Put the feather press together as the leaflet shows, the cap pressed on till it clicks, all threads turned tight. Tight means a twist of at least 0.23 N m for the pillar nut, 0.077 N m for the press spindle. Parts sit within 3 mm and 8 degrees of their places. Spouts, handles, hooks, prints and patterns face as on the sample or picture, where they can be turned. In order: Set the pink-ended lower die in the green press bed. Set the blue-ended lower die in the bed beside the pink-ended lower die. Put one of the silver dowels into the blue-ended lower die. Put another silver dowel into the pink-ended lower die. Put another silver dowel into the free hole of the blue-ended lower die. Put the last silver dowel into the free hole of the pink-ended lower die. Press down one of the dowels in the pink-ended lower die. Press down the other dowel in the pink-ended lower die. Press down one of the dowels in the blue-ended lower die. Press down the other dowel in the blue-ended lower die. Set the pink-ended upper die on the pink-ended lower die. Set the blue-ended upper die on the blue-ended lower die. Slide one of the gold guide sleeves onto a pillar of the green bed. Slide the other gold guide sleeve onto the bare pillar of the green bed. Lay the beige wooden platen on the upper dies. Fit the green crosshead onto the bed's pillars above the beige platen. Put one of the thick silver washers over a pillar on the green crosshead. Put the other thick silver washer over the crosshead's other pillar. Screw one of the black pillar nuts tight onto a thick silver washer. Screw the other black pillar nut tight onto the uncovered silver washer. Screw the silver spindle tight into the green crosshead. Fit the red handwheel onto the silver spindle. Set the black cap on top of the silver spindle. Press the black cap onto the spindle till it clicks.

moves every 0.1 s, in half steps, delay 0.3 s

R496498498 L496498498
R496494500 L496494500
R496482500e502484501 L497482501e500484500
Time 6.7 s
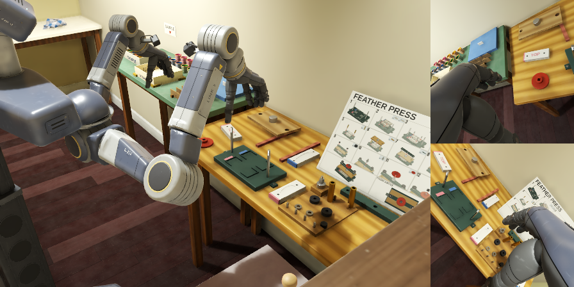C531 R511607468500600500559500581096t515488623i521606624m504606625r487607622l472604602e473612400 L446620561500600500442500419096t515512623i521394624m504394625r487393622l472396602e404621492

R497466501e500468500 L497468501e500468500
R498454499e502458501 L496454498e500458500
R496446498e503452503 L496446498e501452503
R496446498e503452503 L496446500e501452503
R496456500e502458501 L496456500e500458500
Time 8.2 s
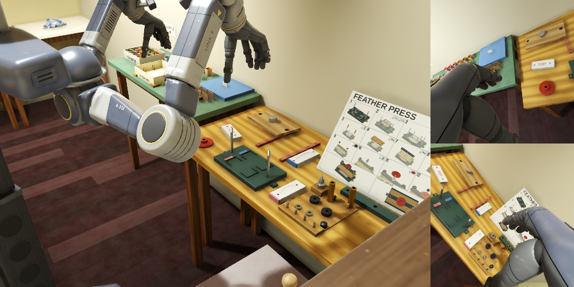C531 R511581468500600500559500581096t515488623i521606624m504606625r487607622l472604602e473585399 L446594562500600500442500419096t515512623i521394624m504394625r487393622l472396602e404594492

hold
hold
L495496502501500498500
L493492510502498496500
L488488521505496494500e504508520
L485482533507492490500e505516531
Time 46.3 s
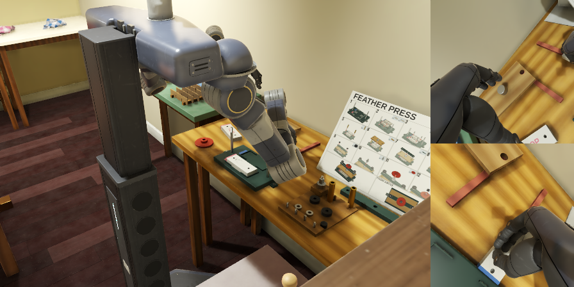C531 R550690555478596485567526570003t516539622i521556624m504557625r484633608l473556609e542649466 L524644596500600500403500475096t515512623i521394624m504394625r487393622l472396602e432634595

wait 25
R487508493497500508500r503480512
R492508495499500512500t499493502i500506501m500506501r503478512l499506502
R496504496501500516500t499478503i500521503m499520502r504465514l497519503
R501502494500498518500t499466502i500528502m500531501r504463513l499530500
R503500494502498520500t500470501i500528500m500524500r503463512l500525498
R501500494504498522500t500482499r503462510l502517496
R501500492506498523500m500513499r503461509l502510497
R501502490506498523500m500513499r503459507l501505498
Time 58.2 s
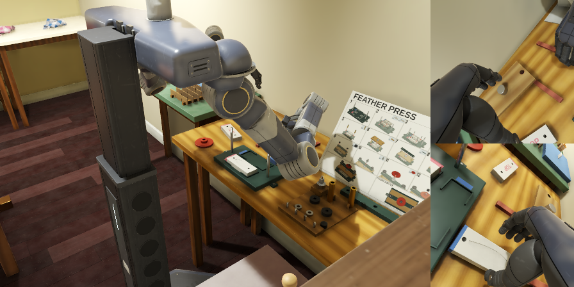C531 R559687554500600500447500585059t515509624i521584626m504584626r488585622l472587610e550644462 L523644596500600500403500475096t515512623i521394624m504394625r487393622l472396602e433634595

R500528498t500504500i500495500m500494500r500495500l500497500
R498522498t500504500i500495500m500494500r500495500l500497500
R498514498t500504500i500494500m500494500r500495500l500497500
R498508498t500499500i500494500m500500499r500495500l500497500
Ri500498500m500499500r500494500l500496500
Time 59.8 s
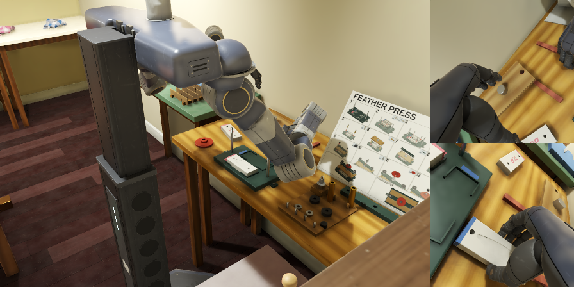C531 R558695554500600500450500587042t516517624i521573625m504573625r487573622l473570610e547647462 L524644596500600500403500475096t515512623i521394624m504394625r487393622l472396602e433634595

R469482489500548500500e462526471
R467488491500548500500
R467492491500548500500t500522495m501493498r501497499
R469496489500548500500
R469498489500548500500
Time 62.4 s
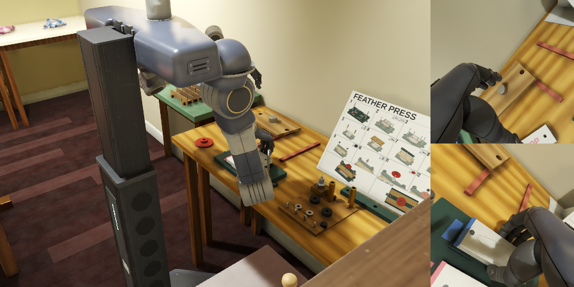C531 R532691547500600499580500560042t515517624i521573625m504573625r488573622l473570610e525659456 L523644596500600500403500475096t515512623i521394624m504394625r487393622l472396602e433634595

Re571462518
Re568456522
Re566450526
Re564446530
Re559442533
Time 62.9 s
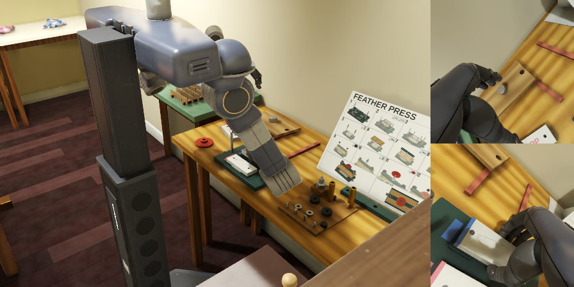C531 R532691547500600499580500560042t515517624i521573625m504573625r488573622l473570610e539652458 L523644596500600500403500475096t515512623i521394624m504394625r487393622l472396602e433634595

Re553438537
Re545438536
Re526460524
hold
hold
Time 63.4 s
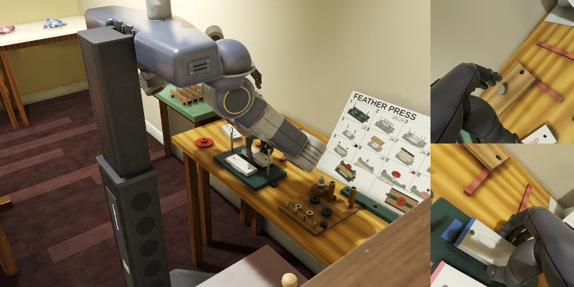C531 R532691547500600499580500560042t515517624i521573625m504573625r488573622l473570610e556637467 L523644596500600500403500475096t515512623i521394624m504394625r487393622l472396602e433634595

R498498498500500498500
R500498496501500492500
R500502496503500484500
R498506496503500488500
R496506496503500494500
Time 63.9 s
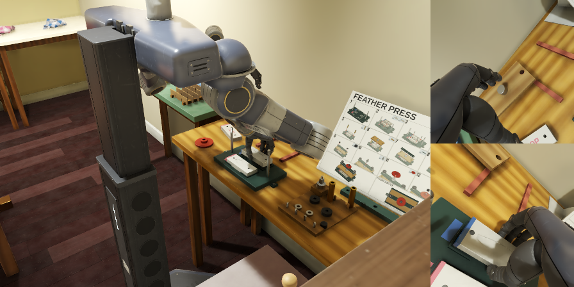C531 R532691547502600499580499560042t515517624i521573625m504573625r488573622l473570610e559632470 L523644596500600500403500475096t515512623i521394624m504394625r487393622l472396602e433634595

R494504497
R490502499
R492504497504502502500t501522495r500497499
R496506496506502505500
R498504498501500508500
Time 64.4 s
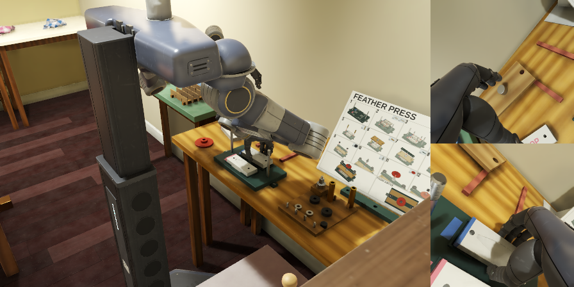C531 R531692547509600501579492560042t515517624i521573625m504573625r488573622l473570610e558633471 L523644596500600500403500475096t515512623i521394624m504394625r487393622l472396602e433634595

R500502498497500510500e506494497
R502502498495500510500
R502502500493500509500
hold
R500500498
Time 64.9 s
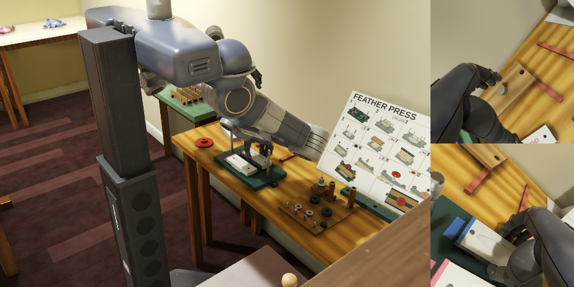C531 R531693547503600502581496559042t515517624i521574626m504574625r488574621l473570610e558633470 L524644596500600500403500475096t515512623i521394624m504394625r487393622l472396602e433634595

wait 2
Rt500511498i500494499m500496499r500499500
R500498498t499500500i500499500m500499500r500500501
Rt500499500i500502500m500502500r500502500l500502500
Rt500498500i500503500m500503500r500503500l500503500
Rt500497500i500504500m500504500r500504499l500505500
Rt500496500i500505500m500505500r500506500l500509500
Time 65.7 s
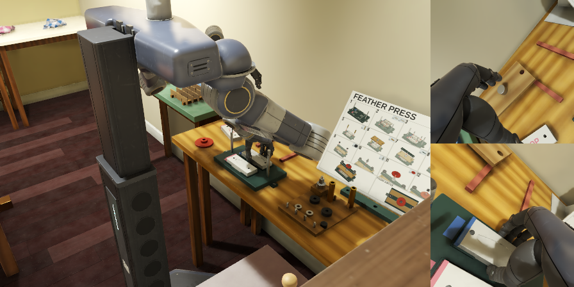C531 R531694547500600499581501559045t515515624i521575626m504574625r488574622l473570610e558633470 L523644596500600500403500475096t515512623i521394624m504394625r487393622l472396602e433634595

Rt500498500l500510500
Rl500508500
Rt500501500
hold
hold
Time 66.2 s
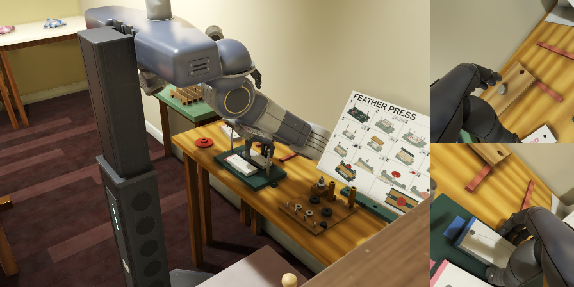C531 R531694547500600499581501559054t515512624i521581626m504580625r488581622l473582610e558633470 L523644596500600500403500475096t515512623i521394624m504394625r487393622l472396602e433634595

hold
R500488498
R500468498
R500464496
R498480498
hold
R498500498
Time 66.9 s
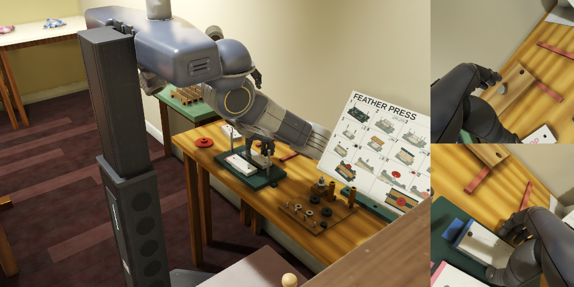C531 R532689547500600499581501559053t515513624i521581626m504581625r488581622l473583610e559632470 L523644596500600500403500475096t515512623i521394624m504394625r487393622l472396602e433634595

hold
Rt500499500i500501500m500499500
Rt500494501i499508501m500489495r500494498l500498500
Rt500485501i497516500m501473481r500477488l502483498
Rt500479499i495521498m501467462r502460465l505464484
Rt500482498i495517497m501477458r503467452l506460463
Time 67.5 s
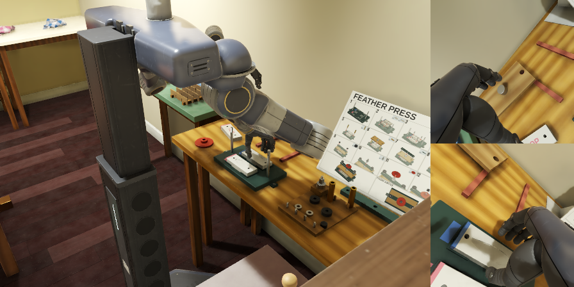C531 R531688547500600499581501559053t515512624i521581626m504580625r488581622l473583610e559632470 L523644596500600500403500475096t515512623i521394624m504394625r487393622l472396602e433634595

Rt500489498i498509498m501490470r502484462l504475455
Ri499503499l501493468
Rm501499495l500499488
Rr500500498l501500498
Rm500500499r500500498l500500498
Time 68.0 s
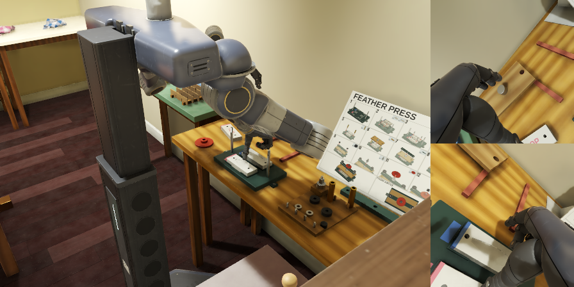C531 R531688547500600499581501559072t515488623i516605624m506544576r490539570l479539564e559632470 L523644596500600500403500475096t515512623i521394624m504394625r487393622l472396602e433634595

Rr500500498l500500498
Rr500500498
Rl500500499
Rr500501499
Rr500501499
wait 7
R502478496500488500500t500506502i500487502e514482495
R505458494500476500500t500511501i500482502e529466485
R511446489500470500500t500511501i500484501e537458471
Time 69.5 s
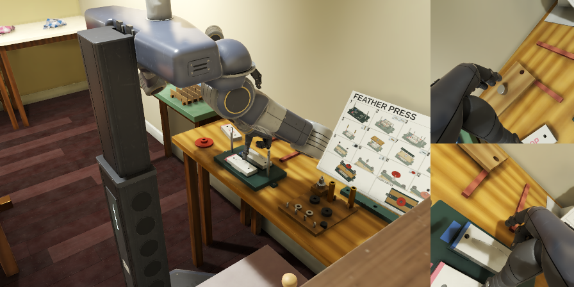C531 R531688547500600499581501559072t515488623i515606624m506543574r490540566l478539560e559632470 L523644596500600500403500475096t515512623i521394624m504394625r487393622l472396602e433634595

R516442483500466500500t500511500i500488500e540454457
R520440476502462500500t500511500i500488500e539448445
R523444470502462500500t500512500i500488500
R525448462500462500500t500511500i500488500
R526452454500462502500t500510500i500488500
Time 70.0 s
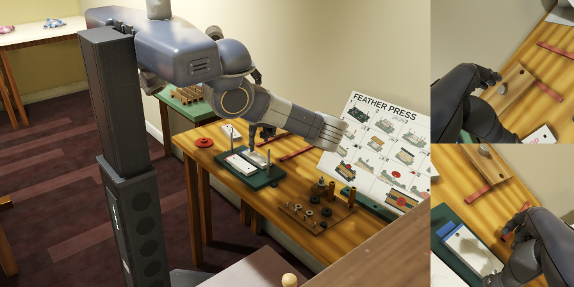C531 R535674544500600499560500580044t515504625i515582626m506543574r490540566l478539560e569621461 L523644596500600500403500475096t515512623i521394624m504394625r487393622l472396602e433634595

R529458444500464502500t500510500i500495500
R530464434500464500500t500509500i500495500e508430392
R531476420500462500500t500510500i499498500e492422383
R530488408500462500500t500503499i500493499e477416377
R527502400500466500500t500502500i500499500e462416380
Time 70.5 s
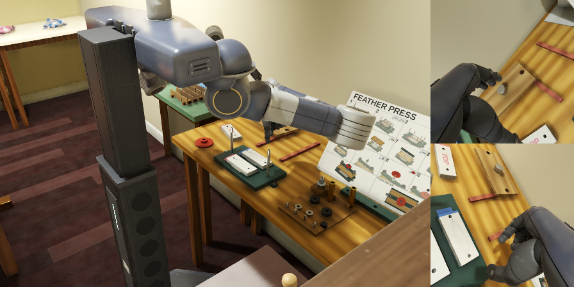C531 R543662530500600500529500596021t515520625i516569626m506543574r490540566l478539560e574604436 L524644596500600500403500475096t515512623i521394624m504394625r487393622l472396602e433634595

R523516396500470500500t500504499i500496499
R519532395500476500500t501512497i501491497m500500497r500500497l501501498
R513544399500482500500t500501500i500499500m500501500r500500499l501500500
R506556406500486500500t499499501i499505501m500500501r500500501
R502566414500490500500t499496502l500500501e460502454
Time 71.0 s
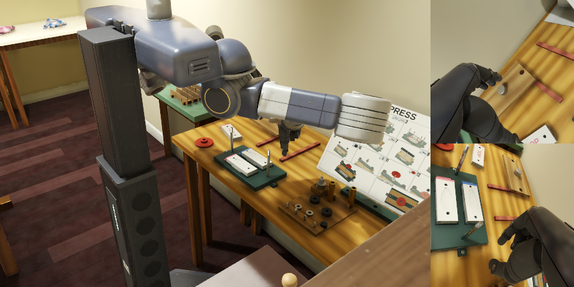C531 R549663506500600500501500600012t515526624i515564625m506543574r490540566l478539560e566587411 L524644595500600500403500475096t515512623i521394624m504394625r487393622l472396602e432634595

R496570427r500500501e450552447
R493568445i500501500e456564454
R493554467
R495538486
R498520498498498500500
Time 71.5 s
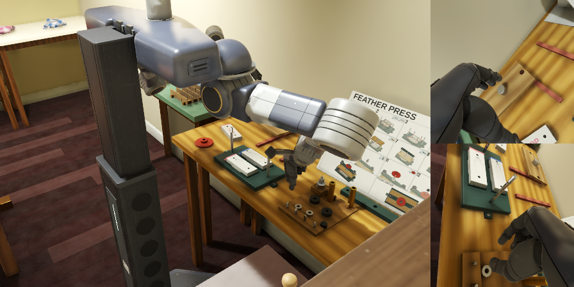C531 R550682482500600500493500600013t515527625i515566625m506544574r490540566l479539560e550587393 L524644595500600500403500475096t515512623i521394624m504394625r487393622l472396602e433634595

hold
hold
hold
hold
hold
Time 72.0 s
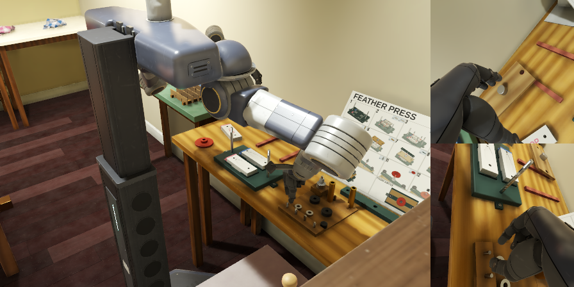C531 R550688481500600500492500600013t515527625i515566625m506544574r490540566l479539560e550591392 L524644596500600500403500475096t515512623i521394624m504394625r487393622l472396602e433634595

hold
R498500502
hold
hold
hold
R496512500502500500500t500506500i500496500e488526495
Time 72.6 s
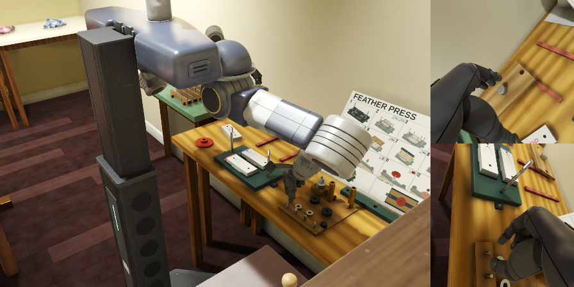C531 R550688481500600500492500600013t515527625i515566625m506544574r490540566l479539560e550591393 L524644596500600500403500475096t515512623i521394624m504394625r487393622l472396602e433634595

R496524500e479544488
R496528500t500506500i500496500e486542497
R498526500t500506499i500495500
R498520500t500506499
R498512500t500505500i500495500
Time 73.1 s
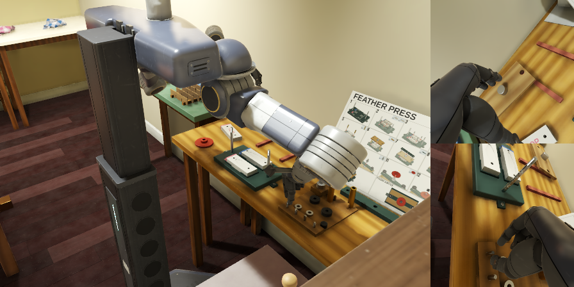C531 R549692481500600500492500600005t515533625i515562625m506543574r490540566l479539560e547598391 L524644595500600500403500475096t515512623i521394624m504394625r487393622l472396602e433634595

Ri501495500
Rt500498500
R498500498t501504498i501496498m500500499r500500499
Rt501510496i501492496m500500497r500500497l500500498
Rt501515495i501490496l501500497
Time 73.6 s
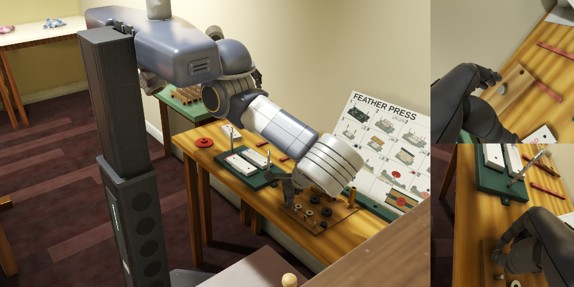C531 R549695481500600500492500600000t515537625i516557626m506543574r490540566l479539560e547600392 L524644596500600500403500475096t515512623i521394624m504394625r487393622l472396602e433634595

Rt501513496m500500497r500500497
Rm500500497r500500497l501501497
Rt501506498i501492497m500500497r500500497
Rt501503499i501496498m500500497r500500497l500500498
Rm500500497r500500497l500500498
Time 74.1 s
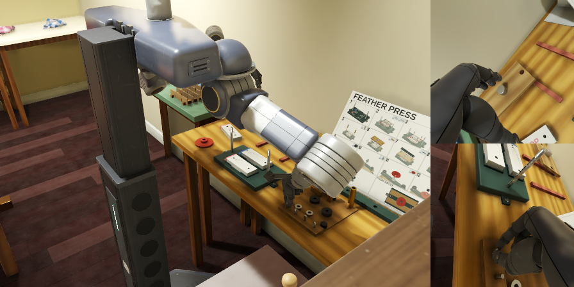C531 R550695481500600500492500600000t515540624i516557625m506544571r490540562l479539556e547600391 L524644596500600500403500475096t515512623i521394624m504394625r487393622l472396602e433634595

Ri501496499m500500497r500501498
Rl500501499
hold
hold
R501482506
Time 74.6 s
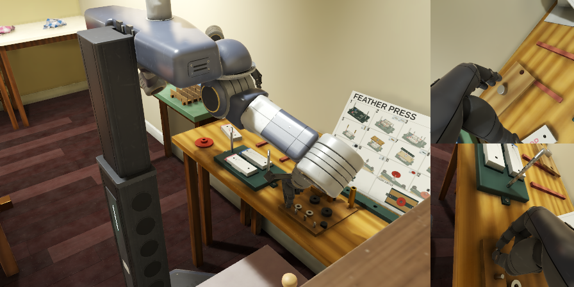C531 R550695481500600500492500600000t515538624i516557625m506544566r490541559l479540553e547600391 L524644596500600500403500475096t515512623i521394624m504394625r487393622l472396602e433634595

R505464516
R510462543
R516470572
R514476592
R509482599
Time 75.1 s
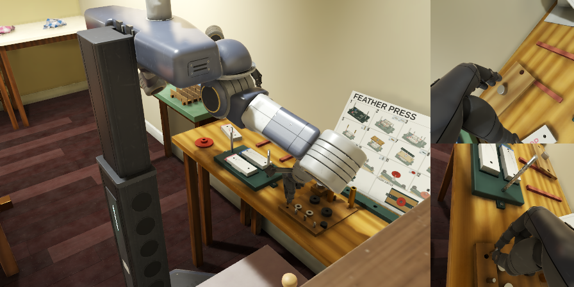C531 R551689485500600500492500600000t515538624i516557625m506544566r490541559l479541553e550598394 L524644595500600500403500475096t515512623i521394624m504394625r487393622l472396602e433634595

R501484600
R493486600
R485488599r499501500
R477490598e532538591
R471492598t501506498i500494498e526534595
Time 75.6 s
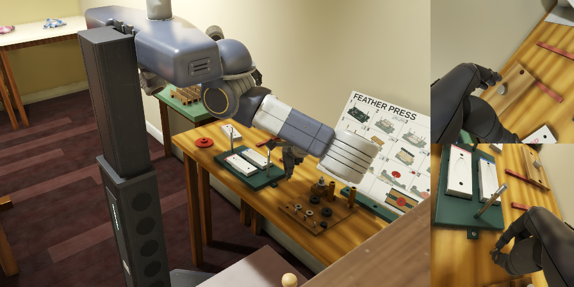C531 R553685509500600500492500600000t515538624i516557625m506544566r490541559l479541553e561606408 L524644596500600500403500475096t515512623i521394624m504394625r487393622l472396602e433634595

R463492595t501505499i500496499r500501499e518534596
R456492590t501506498i500494498l500500499e510532595
R448494586t501507498i501493498m500501499e501530597
R439496579t501506498i501494498e494528594
R431498572t501507498i501493498m500501498r500500499e488526589
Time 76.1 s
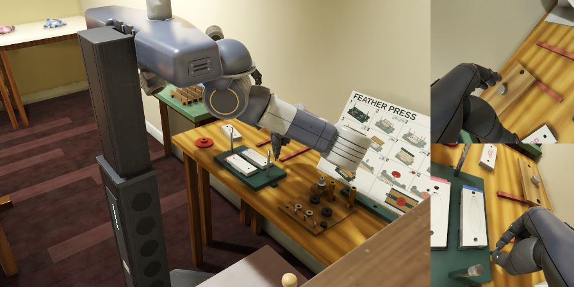C531 R545683539500600500492500600000t515539624i516557625m506544566r490542558l478541553e569618439 L524644596500600500403500475096t515512623i521394624m504394625r487393622l472396602e433634595

R429500556t501508497i501492497l500501499e483524575
R435504536t501504499i501495499e481522557
R454512520m500499500l501500500
R473516508m500499501r500500501
R488510499l501499501
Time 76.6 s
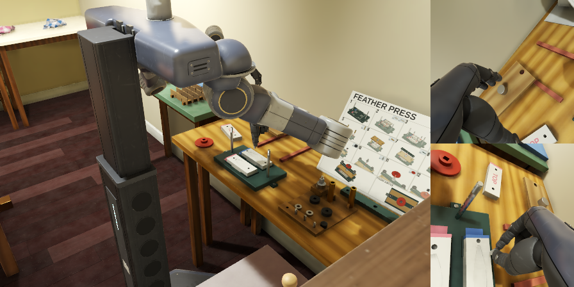C531 R527683556500600500492500600000t515539624i516557625m506545564r490542557l478542552e566625461 L523644596500600500403500475096t515512623i521394624m504394625r487393622l472396602e433634595

Ri500496498m500500501
hold
hold
hold
hold
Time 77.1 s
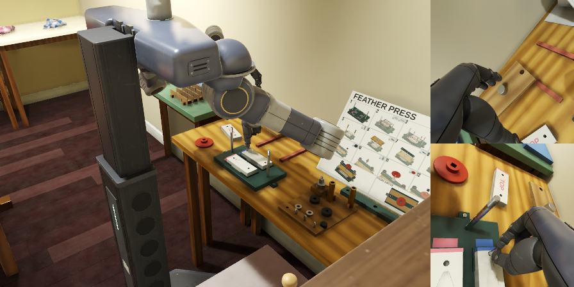C531 R524685558500600500492500600000t516538624i516557625m506544565r490542558l479541553e564627463 L523644596500600500403500475096t515512623i521394624m504394625r487393622l472396602e433634595

hold
R500498496
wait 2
R500500498
hold
R500502498504500502500
R502504496510500505500
R502506496510500505500
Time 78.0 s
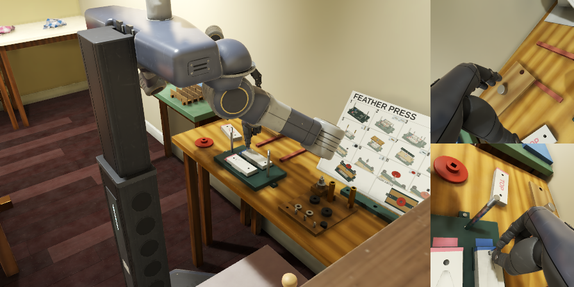C531 R524685557500600500492500600000t516538624i516557625m506544565r490542558l479541553e564627462 L523644596500600500403500475096t515512623i521394624m504394625r487393622l472396602e433634595

R500504496
R500504498
R498504498
R498504498
hold
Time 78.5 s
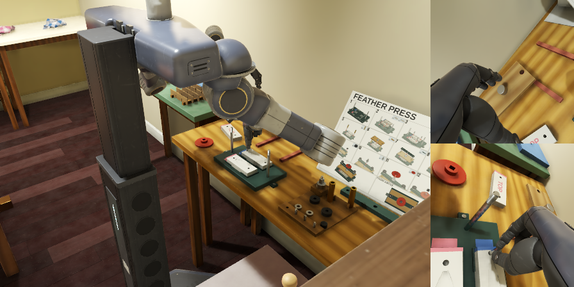C531 R524687557497600506492494599000t516538624i516557625m506544565r490542558l479541553e564630459 L523644596500600500403500475096t515512623i521394624m504394625r487393622l472396602e433634595

hold
hold
Rt500502499i500498499
Rt500499500i500499500
Rt500498500i500501500
Rt500497500i500503500
